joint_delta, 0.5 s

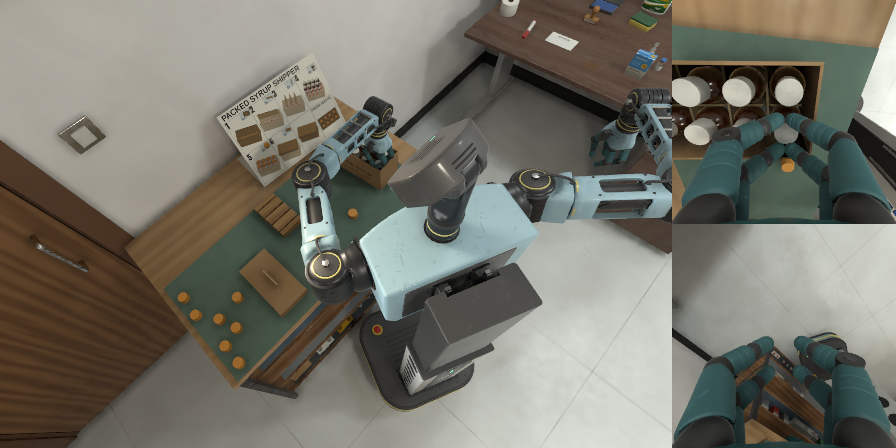R joints 77 126 -88 97 -84 81 -10, 189 -647 169, 0 0 -100, -95 32 0, 20, tips 19 -18 131, 19 18 131, -19 18 131, -19 -18 131. L joints 82 -4 -89 58 -97 90 -89, 499 -59 127, -4 3 -100, -87 -49 2, 1, tips 18 10 130, 19 -8 129, -19 -7 129, -19 9 129. Torso joints 778. Base. Camera -213 237 1148, 47 -7 -88, -36 -93 -12

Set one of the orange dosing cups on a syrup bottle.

R500501500501500500501501i500500500m500500500r500500500 L531703531761520535628523t500510502i500488502m500487502r500512502 B500500500
